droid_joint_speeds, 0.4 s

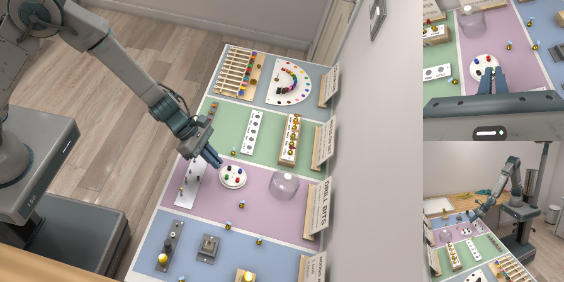R joints -35 35 -15 112 -106 19 -42, 655 145 87, 72 -16 -68, -21 -98 0, 6. Torso joints 484. Base. Camera 720 -396 877, -10 61 -79, 97 23 6

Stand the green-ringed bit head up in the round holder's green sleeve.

[0.06, 0.18, -0.01, -0.21, 0.02, -0.07, -0.04, 1.00, 0.001, 0.000, 0.000, 0.000]
